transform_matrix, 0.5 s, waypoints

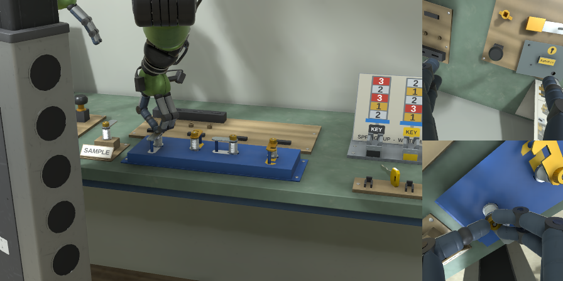R 221 -38 55, -2 -9 -100, -12 -99 9, 4, tips 0 -11 128, 12 8 130, -12 12 131. L 243 297 216, 8 -12 -99, -57 81 -15, 126, tips 0 75 145, 12 -74 147, -12 -74 147. Base. Camera -737 -1037 552, 70 62 -35, 65 -76 -1
right matrix: 0.993 -0.117 -0.019 0.221 -0.118 -0.989 -0.089 -0.038 -0.008 0.091 -0.996 0.055; gripper: 0.004; thumb: 0.000 -0.011 0.128; index: 0.012 0.008 0.130; middle: -0.012 0.012 0.131
left matrix: -0.821 -0.566 0.083 0.243 -0.572 0.812 -0.120 0.297 0.001 -0.146 -0.989 0.216; gripper: 0.126; thumb: 0.000 0.075 0.145; index: 0.012 -0.074 0.147; middle: -0.012 -0.074 0.147
base: 0.000 0.000 0.000

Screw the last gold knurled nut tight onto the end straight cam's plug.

right matrix: 0.905 -0.424 -0.031 0.222 -0.425 -0.903 -0.067 -0.036 0.000 0.074 -0.997 0.056; gripper: 0.011; thumb: 0.000 -0.016 0.129; index: 0.012 0.012 0.130; middle: -0.012 0.016 0.131
left matrix: -0.821 -0.566 0.082 0.243 -0.572 0.812 -0.120 0.296 0.001 -0.145 -0.989 0.216
